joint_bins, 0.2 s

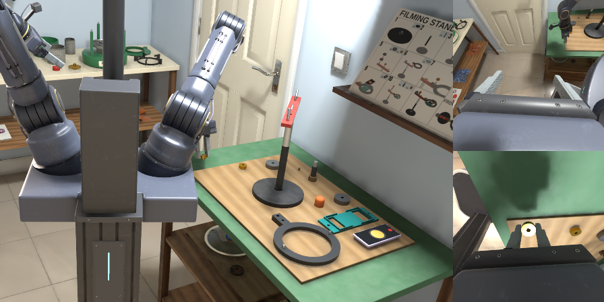R joints 15 47 1 106 -45 47 1, 381 -306 845, -27 -14 -95, 43 -90 1, 29. L joints 7 -14 -8 121 32 54 77, 371 205 1193, 46 -61 -64, -87 -45 -20, 110. Torso joints 585. Base. Camera -1337 -54 1717, 88 -17 -44, -14 -98 10

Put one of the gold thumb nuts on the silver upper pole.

138 98 135 137 127 128 96 0 128 128 128 128 128 128 128 255 128 128 128 128
